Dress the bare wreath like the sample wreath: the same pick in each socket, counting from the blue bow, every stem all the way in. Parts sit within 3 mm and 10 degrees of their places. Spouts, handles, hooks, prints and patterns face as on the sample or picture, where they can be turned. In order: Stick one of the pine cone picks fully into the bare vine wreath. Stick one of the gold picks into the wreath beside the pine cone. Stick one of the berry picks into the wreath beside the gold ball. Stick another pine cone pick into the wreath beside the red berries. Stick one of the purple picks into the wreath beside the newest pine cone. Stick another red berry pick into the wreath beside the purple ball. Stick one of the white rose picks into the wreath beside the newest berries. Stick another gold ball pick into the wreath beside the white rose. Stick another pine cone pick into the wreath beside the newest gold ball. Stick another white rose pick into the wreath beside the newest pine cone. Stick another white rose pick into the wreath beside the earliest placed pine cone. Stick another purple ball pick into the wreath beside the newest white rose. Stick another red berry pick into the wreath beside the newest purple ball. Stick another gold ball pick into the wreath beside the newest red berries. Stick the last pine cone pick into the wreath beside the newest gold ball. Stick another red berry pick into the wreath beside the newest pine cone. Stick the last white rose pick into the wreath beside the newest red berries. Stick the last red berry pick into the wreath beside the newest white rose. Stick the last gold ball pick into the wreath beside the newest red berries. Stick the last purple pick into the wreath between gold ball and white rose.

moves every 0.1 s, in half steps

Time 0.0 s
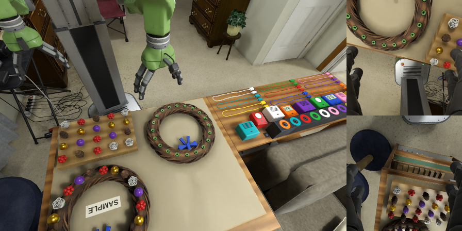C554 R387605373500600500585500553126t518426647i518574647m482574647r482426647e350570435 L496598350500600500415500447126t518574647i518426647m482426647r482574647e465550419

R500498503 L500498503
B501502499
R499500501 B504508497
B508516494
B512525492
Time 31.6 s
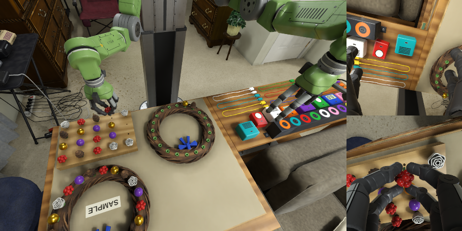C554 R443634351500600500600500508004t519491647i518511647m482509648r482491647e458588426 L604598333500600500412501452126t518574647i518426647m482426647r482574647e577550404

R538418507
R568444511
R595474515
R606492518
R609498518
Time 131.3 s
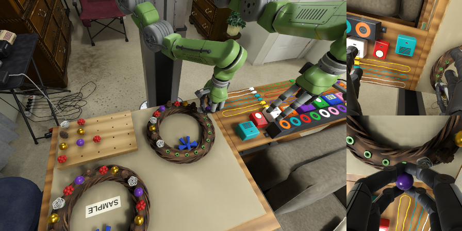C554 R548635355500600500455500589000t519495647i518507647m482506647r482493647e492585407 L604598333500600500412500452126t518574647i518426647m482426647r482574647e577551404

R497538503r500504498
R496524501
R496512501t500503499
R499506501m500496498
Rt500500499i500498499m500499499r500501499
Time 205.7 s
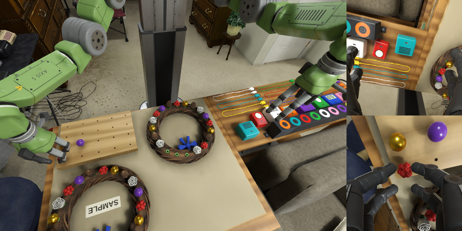C554 R410640302500600500600500508020t518482646i518518647m482518647r482482647e437572375 L604598333500600500412501452126t518574647i518426647m482426647r482574647e577552404

R500524503
R501528504
R503522503500500500500t500502500i500497500m500497500r500503500
R503514503t500505500i500495500m500495500r500505500
R501506504i500495500
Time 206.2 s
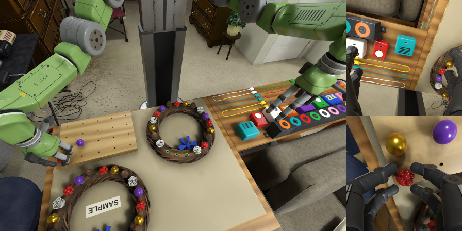C554 R410646302500600500600500508016t518484646i518516647m482516647r482484647e437571374 L604598333501600500412501452126t518574647i518426647m482426647r482574647e577552404

Rt500505500i500495500m500495500r500505500
R501498504t500505500i500495500m500495500r500505500
Ri500499500m500495500r500505500
Rt500505500m500494500r500502500
Rt500506499m500493499r500500499
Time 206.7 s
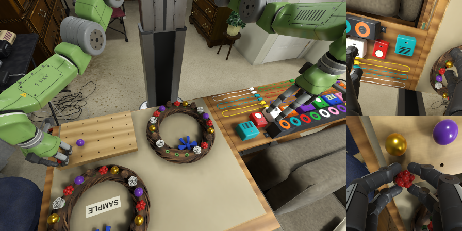C554 R410647302500600500600500508008t519489647i518513647m482512648r482489647e437571374 L604598333500600500412501452126t518574647i518426647m482426647r482574647e577552404

Rm500493499
Rt500502499i500496499m500495498r500504499
R501496504t499505497i500491496m500491495r500509497
R501482504
R500464503i500492497m500491496
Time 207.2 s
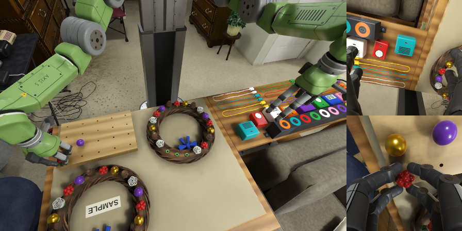C554 R410646302500600500600500508004t519491647i518512646m482510647r482490646e437572374 L604598333501600500412501452126t518574647i518426647m482426647r482574647e577552404

R501444501
R506430506
R520416506
R541416507
R575440507503498500500
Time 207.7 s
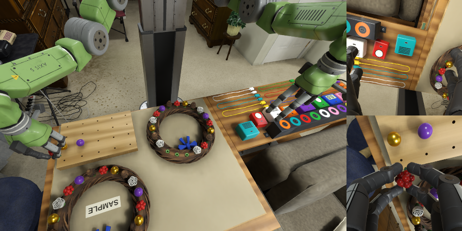C554 R414627302500600499600500508004t519491646i518512646m482510647r482491646e439573376 L603598333501600500412501452126t518574647i518426647m482426647r482574647e577552404

R600472510
R612492510501498499500
R615498510500498500500
R615498510500496500500
R613498511
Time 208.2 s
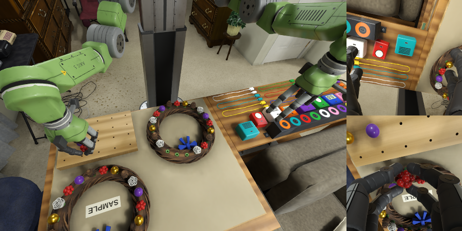C554 R442624304499600500599501510004t519491646i518512646m482510647r482491646e452578379 L604598333500600500412501452126t518574647i518426647m482426647r482574647e577552404

R610498511
R610500511501498499500
R612498510
R612498510
R612498510499498499500
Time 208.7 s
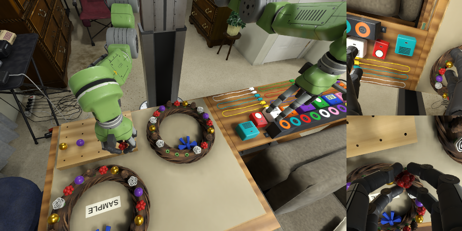C554 R472624306499600500599501512004t519491646i518511646m482510647r482491646e465580381 L604598333501600500412501452126t518574647i518426647m482426647r482574647e577552404

R612498510
R610498511501498499500
R609498510501498499500
R609496510499498499500
R609498510499498499500
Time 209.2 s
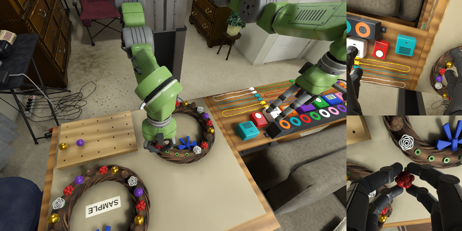C554 R501624308499600500599500513004t519491646i518511646m482510647r482491646e478578380 L604598333500600500412501452126t518574647i518426647m482426647r482574647e577552404

R606498510
R600500510500498497500
R574510508
R545516506499498499500
R518512504
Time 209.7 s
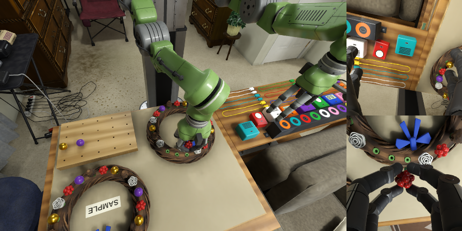C554 R524626310500600500599500515004t519491646i518511646m482510647r482491646e489573379 L604598333500600500412500452126t518574647i518426647m482426647r482574647e577552404

hold
hold
R496498501
R499502501
R499514501
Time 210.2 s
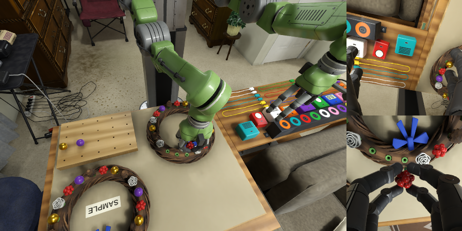C554 R525627310500600500599500515004t519491646i518511646m482510647r482491646e489573379 L604598333500600500412500452126t518574647i518426647m482426647r482574647e577552404

R497530503
R497542503
R497544503
R499534504
R497524503
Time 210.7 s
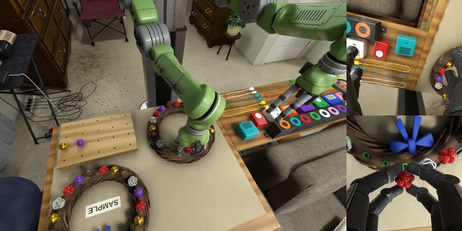C554 R525637310500600500599500515004t519491646i518511646m482510647r482491646e489574379 L604598333500600500412500452126t518574647i518426647m482426647r482574647e577552404

R499516501
R497512503t500505498
R499506504t500502499i500496498m500495498r500504498
R499504504t500497500i500501500m500502499r500497500
Rt499493500i500505500m500506499r500493500
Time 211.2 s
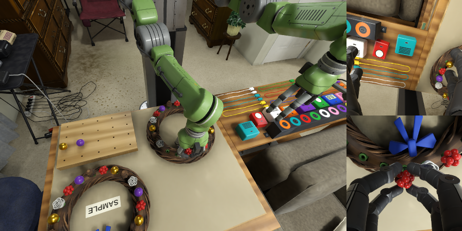C554 R525640310500600500599500515005t519490646i518512646m482510647r482490646e489574379 L604598333500600500412500452126t518574647i518426647m482426647r482574647e577552404

Rt499493500m500507500r500493501
Rt499494500i500505500m500507500r500493500
Rr500497500
Rt500499500i500501500m500501500r500499500
Rt500501500
hold
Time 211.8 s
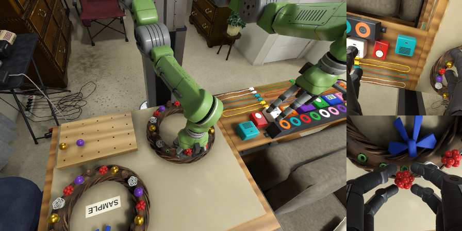C554 R525640310500600500599500515018t518483646i518517646m482517646r482483646e489575379 L604598333500600500412500452126t518574647i518426647m482426647r482574647e577552404

Rr500501500
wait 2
R497472503
R499450501t500502500i500498500m500498500r500502500
R500456492t500504500i500496500m500496500r500504500
R500478486i500496500m500496500r500504500
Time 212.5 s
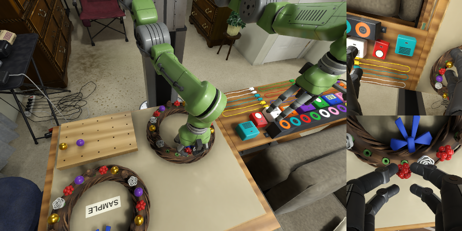C554 R525634309500600499599500515014t518485646i518516646m482515646r482485646e489573379 L604598333500600500412500452126t518574647i518426647m482426647r482574647e577552404

R500490483t500504500i500495500m500496500r500504500
R501496484t500504500i500495500m500496500r500504500
R500502492t500504500i500495500m500496500r500504500
R499506499t500504500i500495500m500496500r500505500
R499508504t500504500i500495500m500496500r500505500
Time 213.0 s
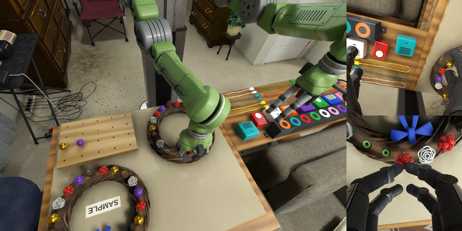C554 R525634305500600500599500515001t518491646i518509647m482510646r482491646e490569375 L604598333500600500412500452126t518574647i518426647m482426647r482574647e577552404

R499510504t500504500i500495500m500496500r500505500
R497516506m500495500
R497524506t500503498i500496498m500495498r500504498
R496526504t500507497i500490496m500490496r500510496
R497526503t500511495i500486493m500486493r500515493
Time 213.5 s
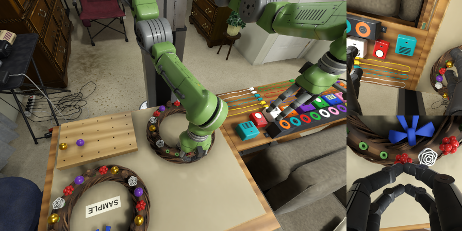C554 R525637305500600500599500515000t518493646i518505646m482506647r482494647e491569375 L604598333500600500412500452126t518574647i518426647m482426647r482574647e577552404

R497522503
R497518506i500487494
hold
R496514507
hold
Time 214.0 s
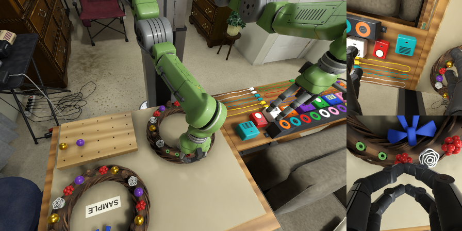C554 R525639305500600500599500515000t518495646i518505646m482506646r482495646e491568374 L604598333500600500412500452126t518574647i518426647m482426647r482574647e577552404

hold
R496496504
R492480506t500509496m500487494r500513494
R469464506500502500500t500505497i500492496m500492496r500507496
R438460509500506500500t500496499i500502499m500502499r500497499
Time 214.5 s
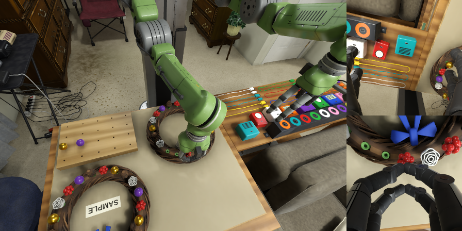C554 R523636305500600500599500515000t518494646i518505646m482506646r482495646e489571376 L604598333500600500412500452126t518574647i518426647m482426647r482574647e577552404

R412472511500508500500t500491500i500509500m500508500r500490500
R397488513500506500500t500491501i500510501m500509501
R390498511500506500500
R390502509501508501500
R393500509501508501500m500502500r500498500
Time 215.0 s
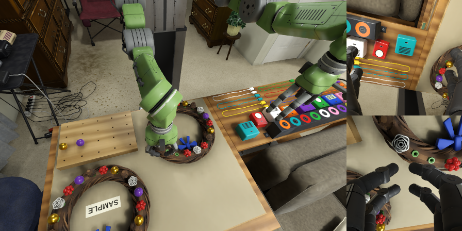C554 R497632308501600500600499508014t518485647i518515647m482515647r482485646e476580382 L604598333500600500412500452126t518574647i518426647m482426647r482574647e577552404

R394498507501508501500
R394500510500506500500
R394500510499506501500
R393498511500508503500
R395498511501508501500
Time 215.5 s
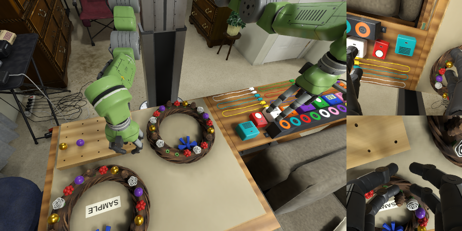C554 R469632309500600499600500502015t518484647i518515647m482516647r482484646e464584386 L604598333500600500412500452126t518574647i518426647m482426647r482574647e577552404

R397498510501508501500
R395500509501508501500
R394498510500506500500
R394498510499506501500
R397498510499508501500
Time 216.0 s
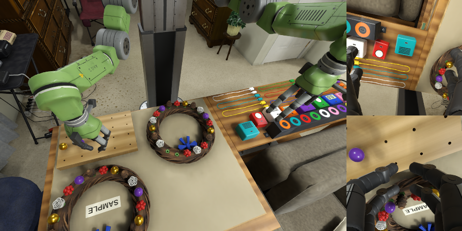C554 R441633311501600500600499495015t518484647i518515647m482516647r482484646e452584387 L604598333500600500412500452126t518574647i518426647m482426647r482574647e577552404

R395498509501508501500
R394498510501508501500
R397500510499508501500
R404510511499506501500
R417520510500506503500
